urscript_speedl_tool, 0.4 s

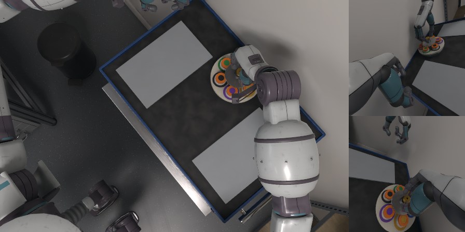R 209 932 299, 2 100 0, -19 0 98, 28, tips 21 34 153, 33 83 155, 9 83 154. L -33 886 491, 0 100 1, -100 0 -7, 25, tips 24 -27 133, 25 -90 135, 9 -54 93. Base. Camera 1042, 0 99 17, 100 0 0

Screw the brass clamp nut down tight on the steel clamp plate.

speedl(in_tool([-0.003, -0.001, -0.001, -0.01, 0.01, -1.15]), a=5) # right
rq_move(193) # right
set_thumb([0.000, 0.000, 0.000]) # right
set_index([0.000, 0.000, 0.000]) # right
set_middle([0.000, 0.000, 0.000]) # right
speedl(in_tool([0.000, 0.000, 0.000, 0.00, 0.00, 0.00]), a=5) # left
rq_move(202) # left
set_thumb([0.000, 0.000, 0.000]) # left
set_index([0.000, 0.000, 0.000]) # left
set_middle([0.000, 0.000, 0.000]) # left
set_base([0.000, 0.000, 0.000])
